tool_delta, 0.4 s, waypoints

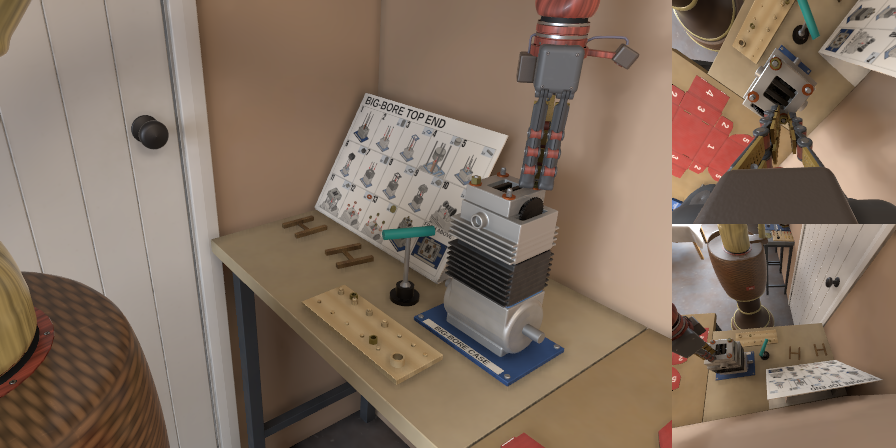R 287 280 741, 0 100 0, 25 0 97, 12. Base. Camera 562, 0 44 90, 100 0 0

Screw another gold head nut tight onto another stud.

R500500500500500596494 B500500500
